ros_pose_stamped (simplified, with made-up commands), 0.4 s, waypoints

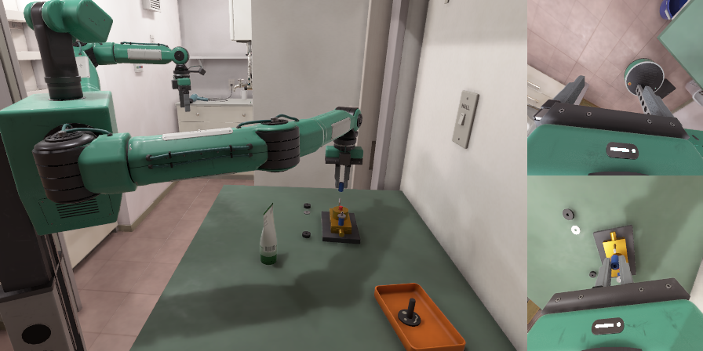R 787 -128 1143, 0 -1 -100, 86 -51 0, 15. L 418 525 1319, 0 0 -100, 0 -100 0, 110. Base. Camera 189 -931 1546, 35 86 -36, 92 -38 -1
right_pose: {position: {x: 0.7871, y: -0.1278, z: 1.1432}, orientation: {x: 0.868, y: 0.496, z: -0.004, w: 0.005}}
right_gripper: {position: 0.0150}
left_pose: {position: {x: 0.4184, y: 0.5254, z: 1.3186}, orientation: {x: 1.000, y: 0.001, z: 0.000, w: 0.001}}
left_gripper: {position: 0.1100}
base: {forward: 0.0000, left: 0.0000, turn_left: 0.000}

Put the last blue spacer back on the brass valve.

right_pose: {position: {x: 0.7869, y: -0.1267, z: 1.1170}, orientation: {x: 0.868, y: 0.496, z: -0.004, w: 0.005}}
right_gripper: {position: 0.0101}
left_pose: {position: {x: 0.4184, y: 0.5255, z: 1.3185}, orientation: {x: 1.000, y: 0.001, z: 0.000, w: 0.000}}
